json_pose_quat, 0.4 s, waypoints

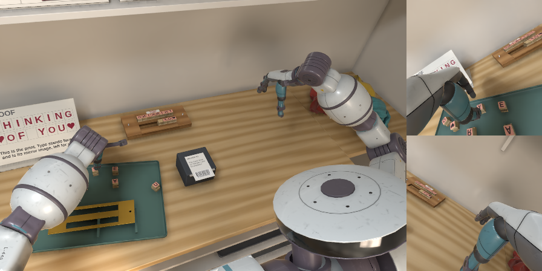R 719 -282 246, 0 0 -100, 100 0 0, 119, tips 21 -14 152, 30 130 154, 6 130 155. L 759 386 85, 1 -1 -100, -100 -8 -1, 15, tips 21 -33 153, 23 -84 154, 9 -54 93. Base. Camera -13 418 1018, 60 -35 -72, -39 -91 12
{"right": {"position": [0.719, -0.282, 0.246], "rotation": [0.000, 0.707, 0.707, 0.001], "gripper": 0.119, "thumb": [0.021, -0.014, 0.152], "index": [0.030, 0.130, 0.154], "middle": [0.006, 0.130, 0.155]}, "left": {"position": [0.759, 0.386, 0.085], "rotation": [0.000, -0.736, 0.677, -0.006], "gripper": 0.015, "thumb": [0.021, -0.033, 0.153], "index": [0.023, -0.084, 0.154], "middle": [0.009, -0.054, 0.093]}, "base": [0.000, 0.000, 0.000]}

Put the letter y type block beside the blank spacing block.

{"right": {"position": [0.720, -0.282, 0.245], "rotation": [0.000, 0.707, 0.707, 0.000]}, "left": {"position": [0.755, 0.395, 0.063], "rotation": [-0.001, -0.736, 0.677, -0.003]}}
